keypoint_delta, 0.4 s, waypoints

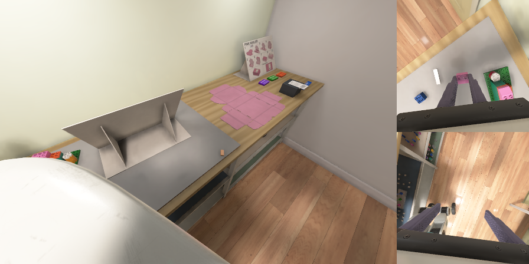R 443 259 -35, 0 100 0, 77 0 -63, 128. L -690 465 181, 0 100 0, -23 0 97, 31. Base. Head 30 46. Camera 565, 0 72 70, 100 0 0

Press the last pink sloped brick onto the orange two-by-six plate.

R500500500 L573469621506500471498500532 B500500500 E499500
